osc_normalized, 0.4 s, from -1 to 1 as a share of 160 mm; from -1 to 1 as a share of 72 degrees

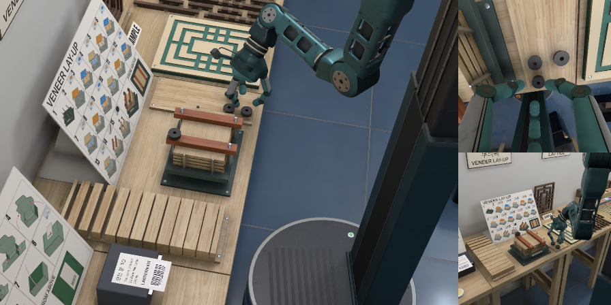R 324 -174 78, 0 2 -100, -77 -64 -2, 41, tips 0 -29 152, 25 15 152, -25 15 152. Base. Camera 479 1251 1487, -6 -66 -75, -100 1 7

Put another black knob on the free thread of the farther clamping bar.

[-0.040, -0.021, -0.032, -0.008, -0.001, 0.019, 0.44, 0.000, 0.000, 0.000, 0.000, 0.000, 0.000, 0.000, 0.000, 0.000, 0.000, 0.000, 0.000]
